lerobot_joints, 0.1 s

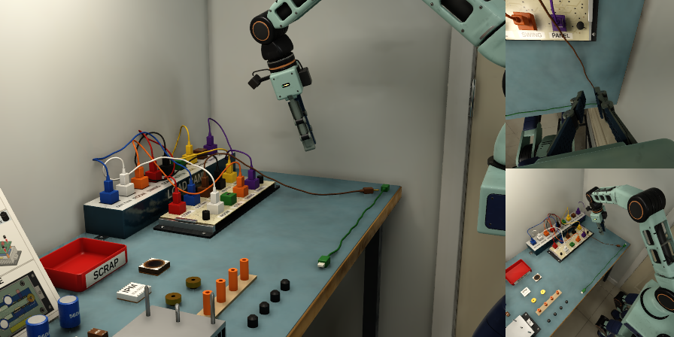R joints 10 45 -9 78 -10 69 -29, 524 -223 143, -26 -21 -94, 29 -95 13, 23. Torso joints 378. Base. Camera 20 1166 479, 41 -87 -27, -91 -42 -1
{"j1.pos": 10.4, "j2.pos": 44.8, "j3.pos": -9.4, "j4.pos": 77.9, "j5.pos": -10.1, "j6.pos": 69.0, "j7.pos": -29.0, "grip.pos": 17, "t1.pos": 377.5, "forward.pos": 0.0, "left.pos": 0.0, "turn_left.pos": 0.0}

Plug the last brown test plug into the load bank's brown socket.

{"j1.pos": 11.4, "j2.pos": 54.9, "j3.pos": -11.0, "j4.pos": 69.7, "j5.pos": -13.9, "j6.pos": 78.9, "j7.pos": -32.7, "grip.pos": 17, "t1.pos": 377.5, "forward.pos": 0.0, "left.pos": 0.0, "turn_left.pos": 0.0}
